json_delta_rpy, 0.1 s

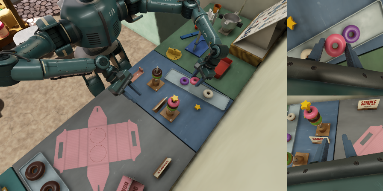R 477 -71 998, 71 31 -64, 40 -92 0, 34. L 545 280 894, -11 -26 -96, -91 42 -1, 49. Base. Camera 778 -269 1627, -40 31 -86, 62 78 0

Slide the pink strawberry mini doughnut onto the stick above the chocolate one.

{"left": {"position": {"x": -13.9, "y": -11.7, "z": 16.6}, "rotation": {"roll": 0.1, "pitch": -0.1, "yaw": 0.3}, "grip": 0.44}}
